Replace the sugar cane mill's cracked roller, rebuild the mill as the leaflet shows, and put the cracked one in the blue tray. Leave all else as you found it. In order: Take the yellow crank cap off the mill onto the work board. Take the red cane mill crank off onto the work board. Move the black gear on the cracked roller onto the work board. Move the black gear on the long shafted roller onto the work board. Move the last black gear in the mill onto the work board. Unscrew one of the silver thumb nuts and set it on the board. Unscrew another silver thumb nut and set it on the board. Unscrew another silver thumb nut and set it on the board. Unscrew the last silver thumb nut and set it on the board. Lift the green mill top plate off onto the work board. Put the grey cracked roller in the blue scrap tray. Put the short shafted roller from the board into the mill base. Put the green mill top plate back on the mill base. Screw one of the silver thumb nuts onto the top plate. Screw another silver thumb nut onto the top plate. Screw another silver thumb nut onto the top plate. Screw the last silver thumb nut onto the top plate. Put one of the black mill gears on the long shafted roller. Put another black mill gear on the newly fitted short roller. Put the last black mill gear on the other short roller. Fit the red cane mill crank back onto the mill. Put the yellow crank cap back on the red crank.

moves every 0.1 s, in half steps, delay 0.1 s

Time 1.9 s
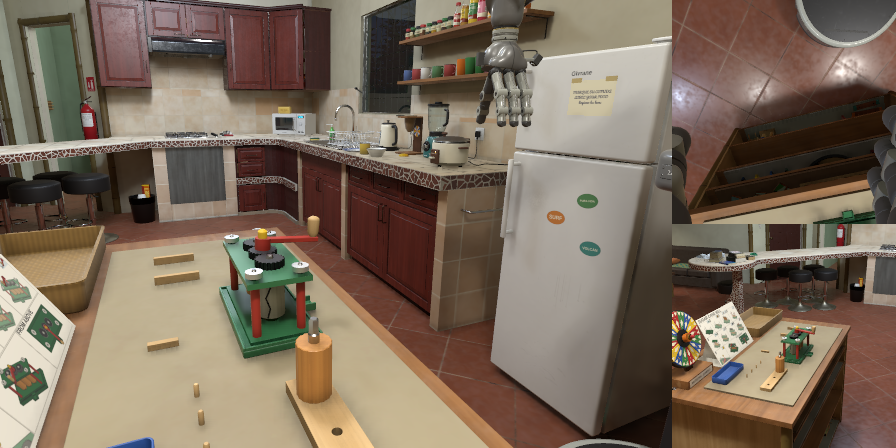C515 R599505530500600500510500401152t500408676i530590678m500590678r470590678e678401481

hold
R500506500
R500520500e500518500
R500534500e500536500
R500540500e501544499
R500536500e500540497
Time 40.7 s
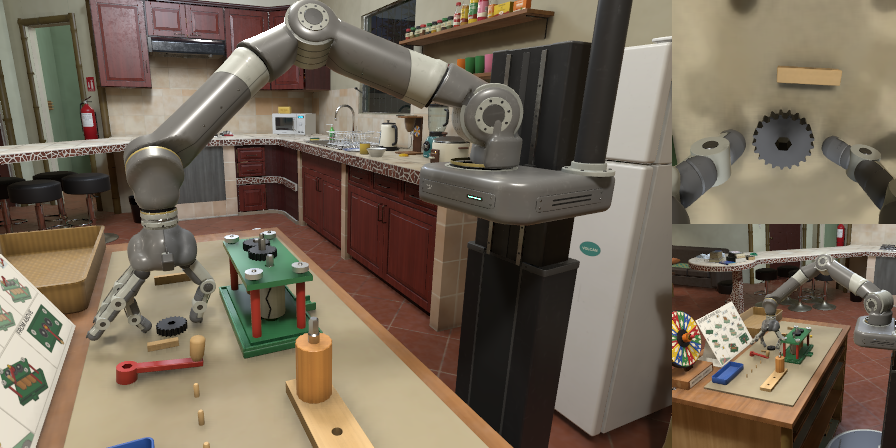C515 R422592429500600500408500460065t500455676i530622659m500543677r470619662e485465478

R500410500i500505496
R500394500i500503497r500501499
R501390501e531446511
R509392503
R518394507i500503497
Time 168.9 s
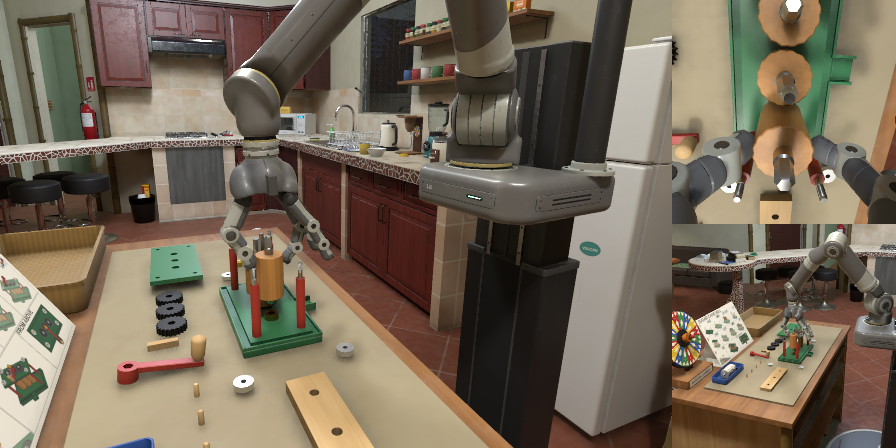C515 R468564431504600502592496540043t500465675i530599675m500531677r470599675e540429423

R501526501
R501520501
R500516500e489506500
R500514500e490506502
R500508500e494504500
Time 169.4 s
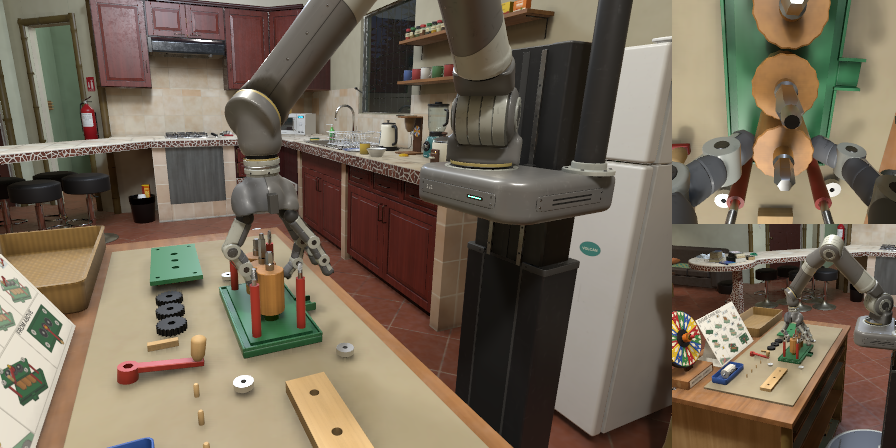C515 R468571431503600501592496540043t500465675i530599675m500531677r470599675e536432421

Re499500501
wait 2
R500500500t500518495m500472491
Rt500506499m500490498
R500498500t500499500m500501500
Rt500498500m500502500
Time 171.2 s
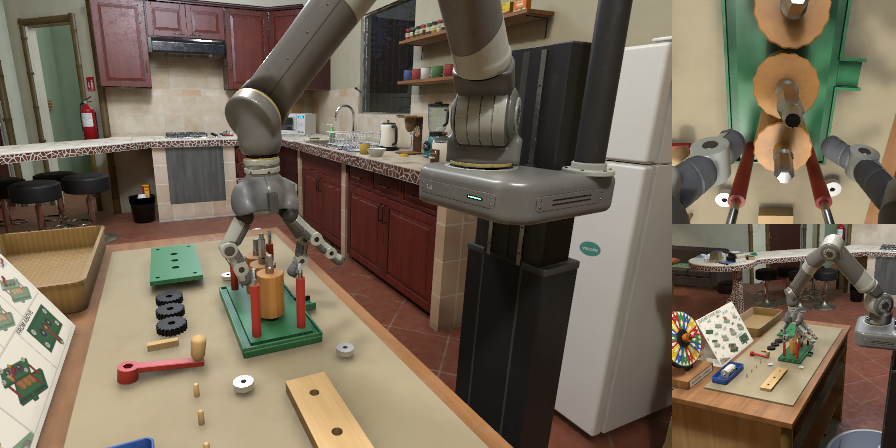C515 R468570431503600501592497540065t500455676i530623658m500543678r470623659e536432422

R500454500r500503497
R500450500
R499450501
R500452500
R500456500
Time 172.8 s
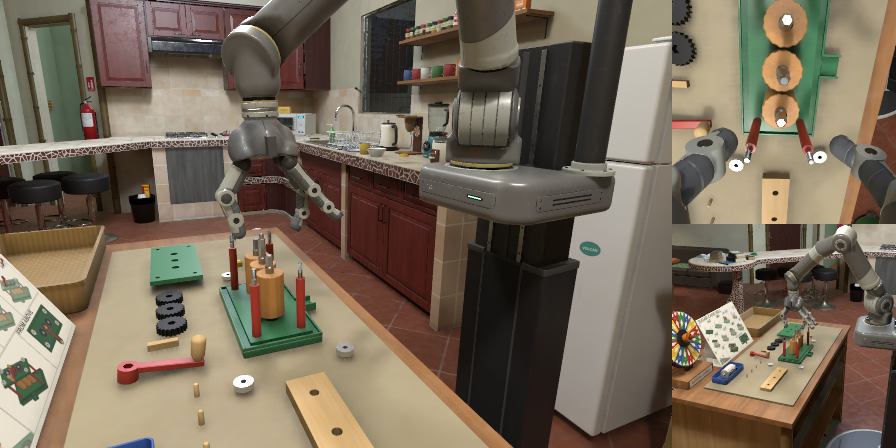C515 R468548431503600501592496540090t500443679i530616664m500556681r470613666e547422429

Rm500521497r500491504
Rt500489497
Rm500504499r500504497
Ri500499501
R492498509500492500500t500507499i500490501m500491500r500492498
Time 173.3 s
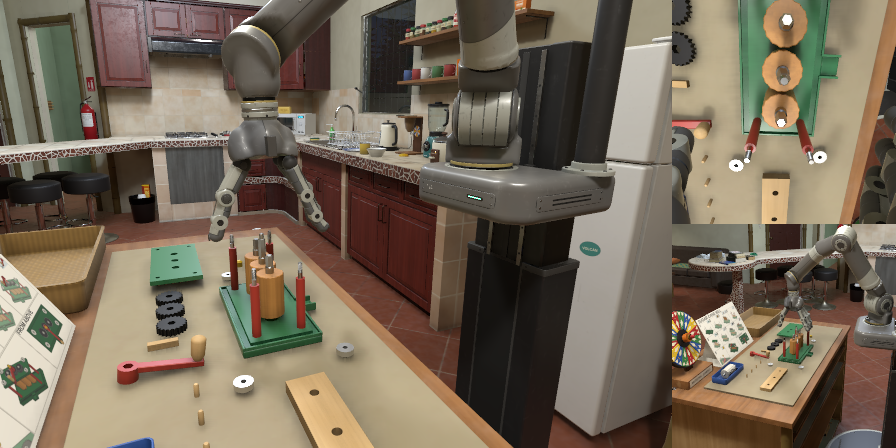C515 R468548431503600501592496540152t500409677i530591677m500591678r470590680e547422429

R474498524500474500500t500512500i500487501m500488500r500489498
R453500546500454500500i500488500m500489500
R435502565500438500500t500509499i500496499m500496499r500495497
R425500575499428501500t500504499i500497499m500496499
R422498578499424501500t500500499i500497500r500497500
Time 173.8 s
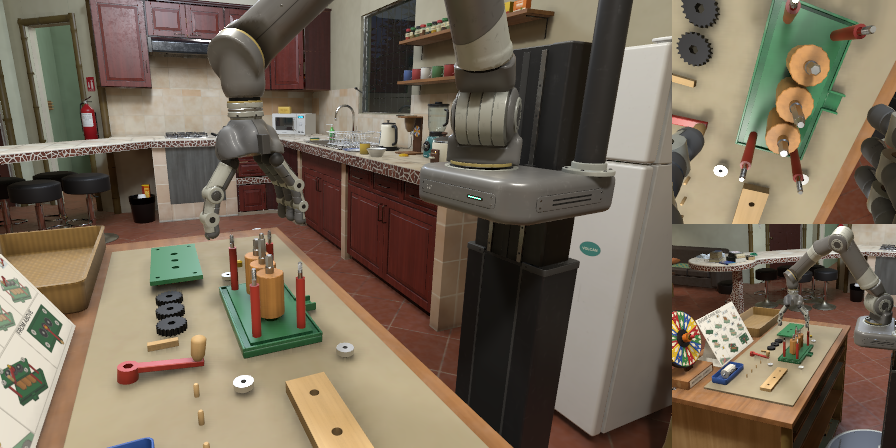C515 R459548440503600503574496567135t500420676i530577678m500578678r470578679e538423434

R421498579499422501500t500500499m500497500r500498500
R419500578499422501500t500498500i500499500r500499500
R419500578499422501500t500506502i500496501m500496501r500496501
R422498578499422501500t500502500i500499500m500500501r500499500
R422498578499422501500t500509502i500496501m500496501r500496501
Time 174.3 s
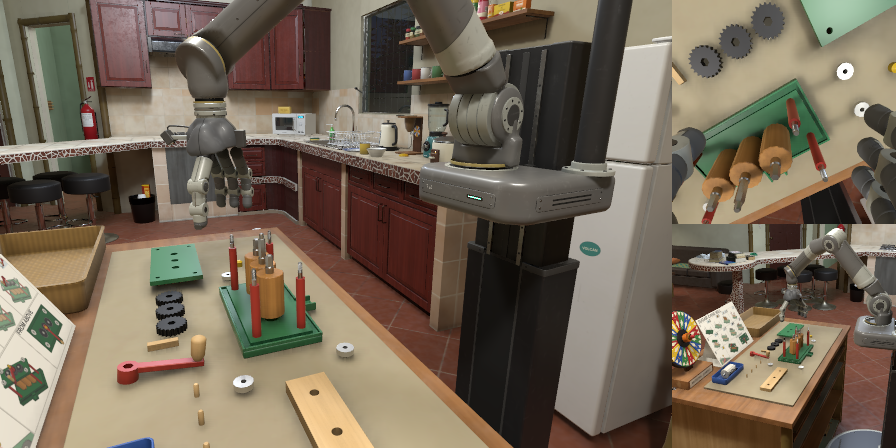C515 R437548462501600503509497600130t500421676i530574678m500574678r470575678e520428447

R422500578499422501500t500499500i500501500m500501500r500502500
R419500578499422501500t500499499m500501499r500501499
R419498578499424501500i500502499
R423504576499420501500t500499499
R426516573499416501500
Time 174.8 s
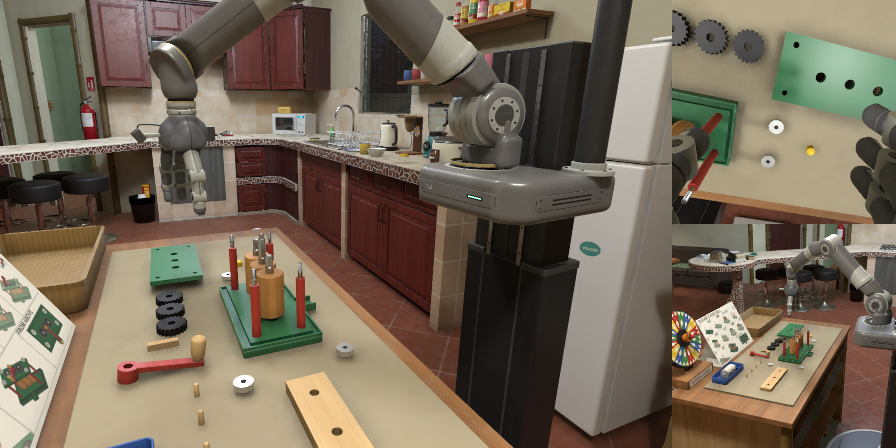C515 R415548483500600501440499580126t500424676i530574679m500574678r470574678e503438464

R433534566500412500500i500501500
R444556555500406500500
R457576539500406500500
R474592524499410501500
R487592510499422501500
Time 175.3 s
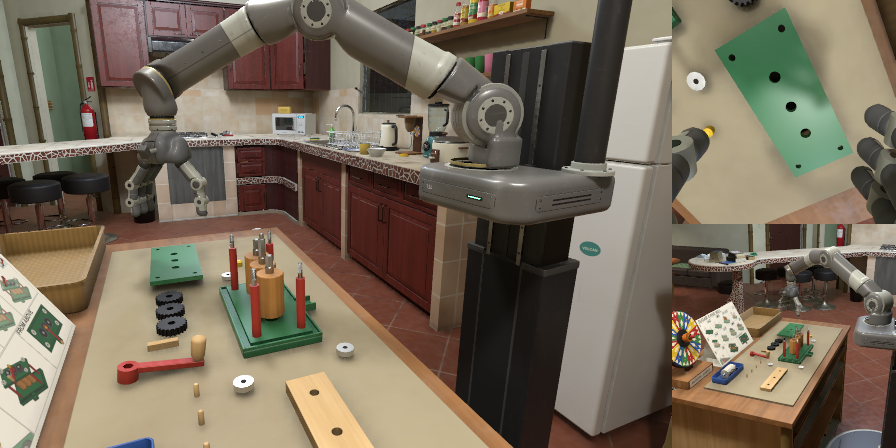C515 R398559500501600500400501507127t500424676i530575678m500574678r470574678e489456481

R496572501501446501500
R500544497501466501500
R501520496
hold
hold
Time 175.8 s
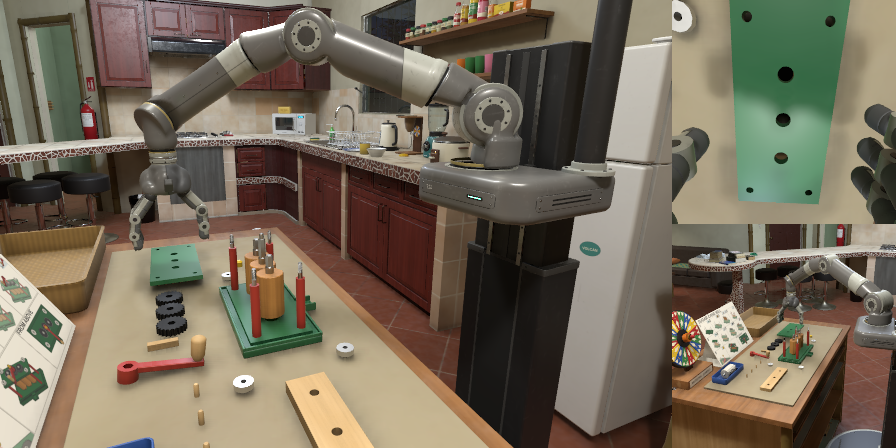C515 R396576501501600500408501462127t500424676i530575678m500574678r470574678e485465486

hold
hold
R501522501
R501546501
R500558500
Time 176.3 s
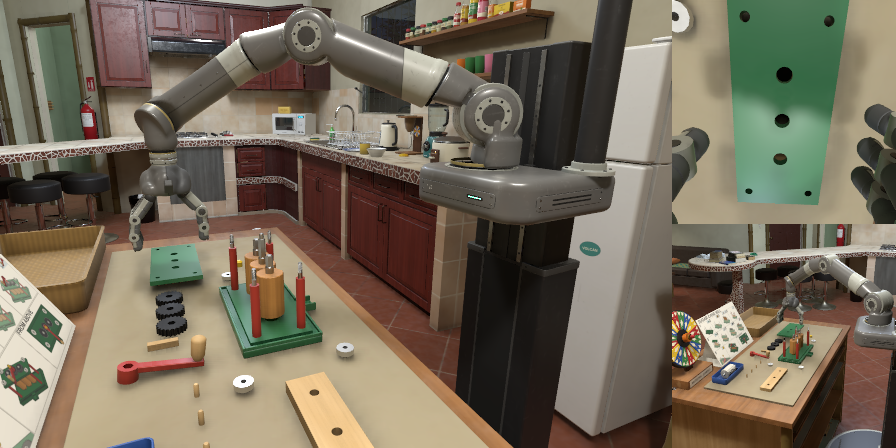C515 R396577501500600500408500462127t500424676i530575678m500574678r470574678e484466486

R499556501t500504500i500496500m500495500r500495500
R501546501t500505500i500495500
R500532500t500502500i500501500m500499500r500499500
R500516500t500506501i500498501m500497501r500497501
Rt500501500i500498500m500499500r500499500
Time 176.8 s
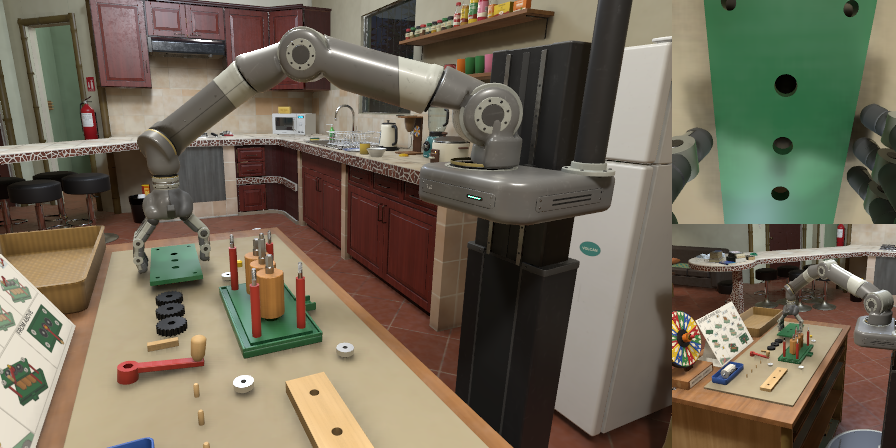C515 R396591501501600500407501462120t500427676i530572678m500571678r470571678e482474487

Rt500505502i500495501m500495501r500495501
Rt500513502i500492501m500491501r500491501
Rt500505500i500495500m500493500r500493500
Rt500500499i500491499m500491499r500491499
Rt500496499i500503499m500501500r500501500
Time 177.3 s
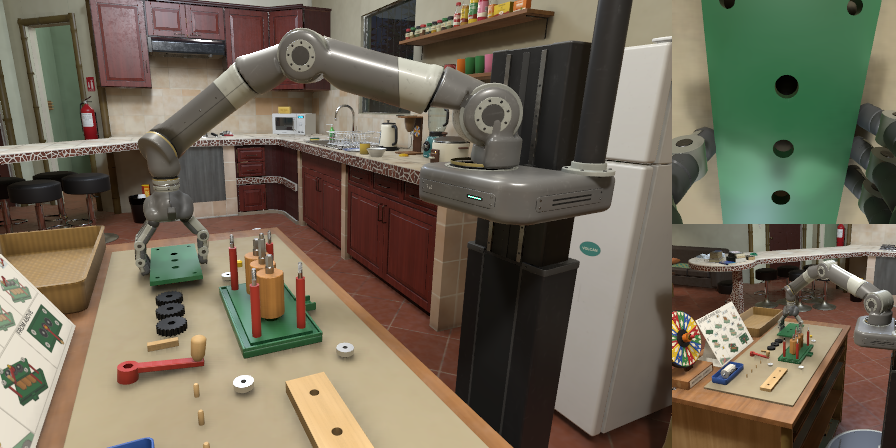C515 R396591501500600500407500462108t500433677i530566679m500565679r470565679e482474487

Rt500508500i500499500m500498500r500498500
Rt500521501i500495501m500495501r500495501
Rt500526500i500489501m500488501r500488501
Rm500487501r500487501
Rt500526499i500486500m500483500r500483500
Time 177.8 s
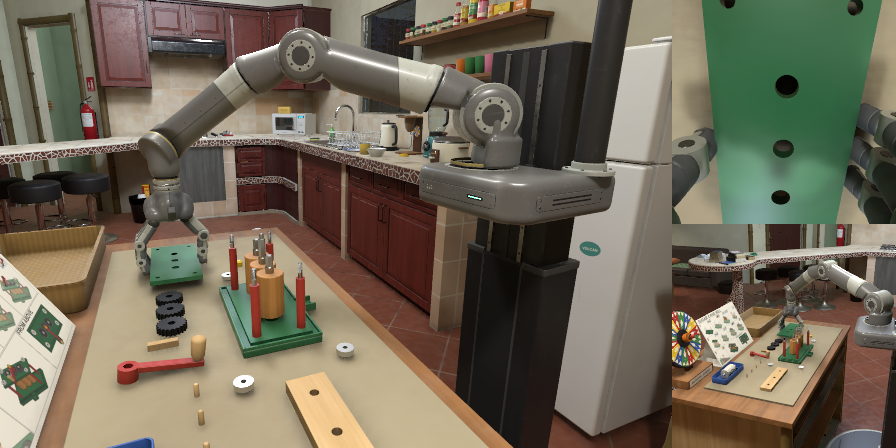C515 R396591502500600500407500462106t500434677i530564679m500564678r470564678e482474487

hold
hold
R500480500
R500458500
R499428499
R501402499
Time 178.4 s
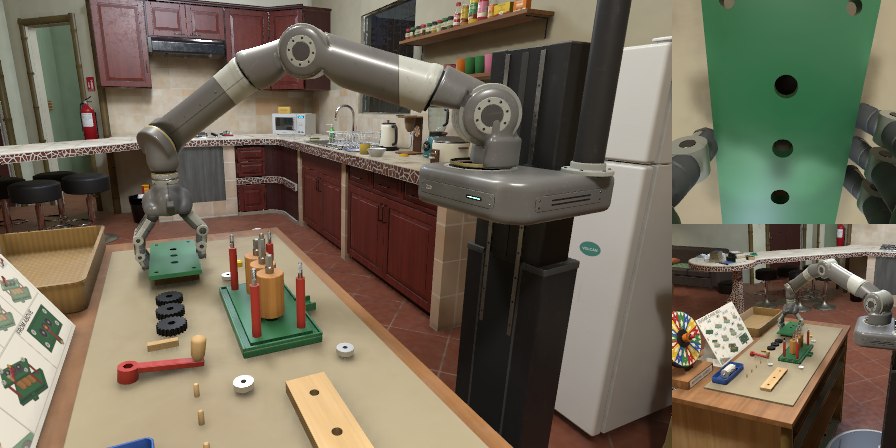C515 R396586501500600500407500462106t500434677i530563679m500563678r470563678e482472487

R500388500
R501384499500498500500
R508388486
R521396470
R536420446
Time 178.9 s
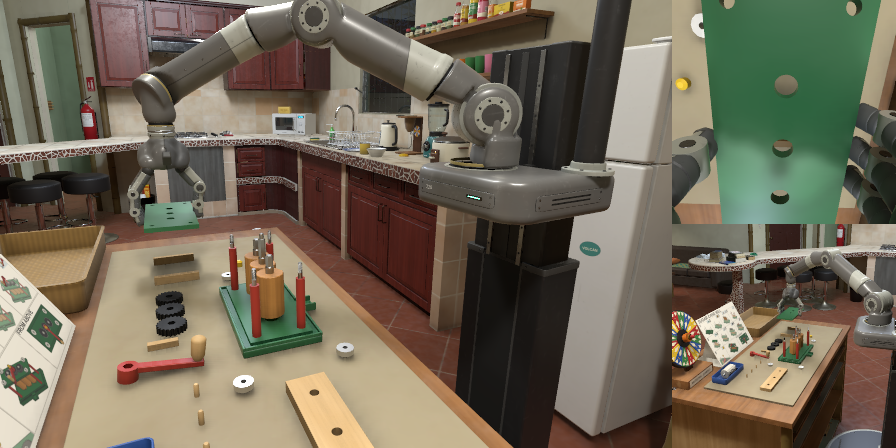C515 R397558499500600500408500461106t500434677i530563679m500563678r470563678e489457485

R548446424
R555472411
R558486409
R559494407
R559496407499498499500
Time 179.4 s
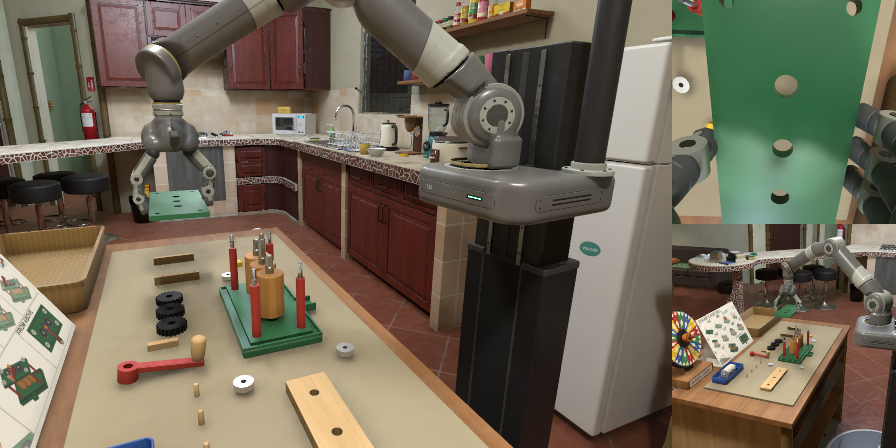C515 R411548478500600500408500461106t500434677i530563679m500563678r470563678e500439475

R559496407
R558496409
R557494410
R554494416
R543494436
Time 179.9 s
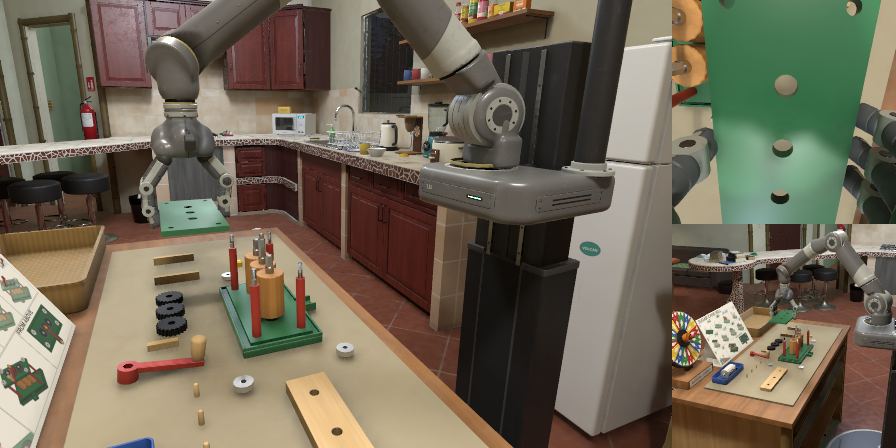C515 R427548452500600500408500461106t500434677i530563679m500563678r470563678e511430465

R529496459
R512496481
R504496496
hold
hold
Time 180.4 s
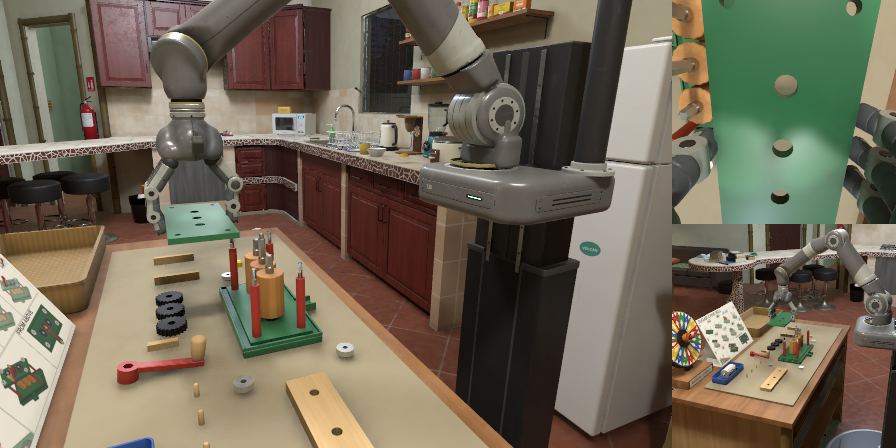C515 R432549444500600500408500461106t500434677i530563679m500563678r470563678e515427461

R521496498
R545496496
R571494496500498500500
R588494496
R596496496
